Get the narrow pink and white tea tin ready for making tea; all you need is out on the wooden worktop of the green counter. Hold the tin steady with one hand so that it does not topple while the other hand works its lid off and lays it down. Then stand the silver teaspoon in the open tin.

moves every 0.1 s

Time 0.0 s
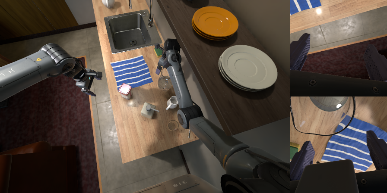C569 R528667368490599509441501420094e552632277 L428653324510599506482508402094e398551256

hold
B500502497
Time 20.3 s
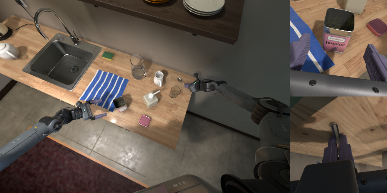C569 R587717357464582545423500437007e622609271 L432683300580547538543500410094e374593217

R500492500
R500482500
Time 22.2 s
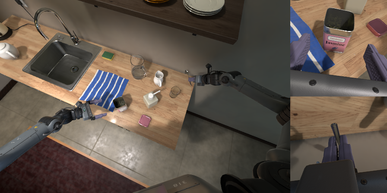C569 R587692357464582545407464491007e634596265 L432683300580547538543500410094e374593217

R499498500491520511500
R496492499493513508500
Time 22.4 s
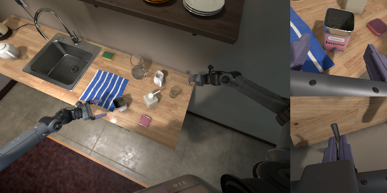C569 R587692357464582545411456509007e634597265 L432683300580547538543500410094e374593217

R490485497494508506500
R483476494493508507500
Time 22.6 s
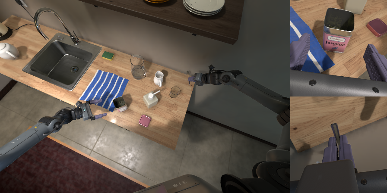C569 R585689356463582543414452516007e635596265 L432683300580547538543500410094e374593217

R476471492491510509500
R471469491490510509500
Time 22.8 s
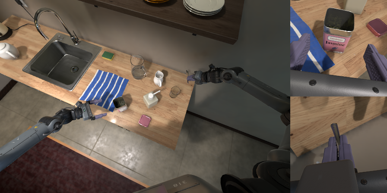C569 R581684355461582542417449524007e636594264 L432683300580547538543500410094e374593217

R469471489489510509500
R466473488488511509500
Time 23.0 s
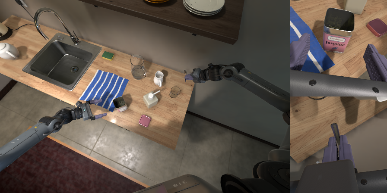C569 R573676352458583537425445537007e636592265 L432683300580547538543500410094e374593217

R463475488489512509500
R459478487489511509500
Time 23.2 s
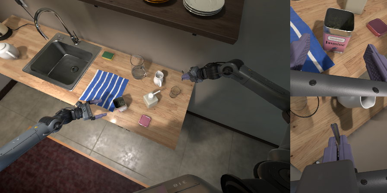C569 R565670350455583534433444548007e635592266 L432683300580547538543500410094e374593217

R457480485488511509500
R455481485488511508500e488506512
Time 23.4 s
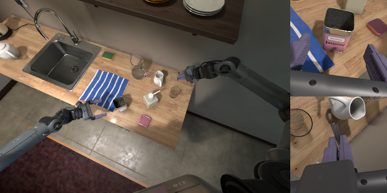C569 R558667347453582532439444556007e633594268 L432683300580547538543500410094e374593217

R454484484488511507500e485508514
R451487484488511507500e482512515
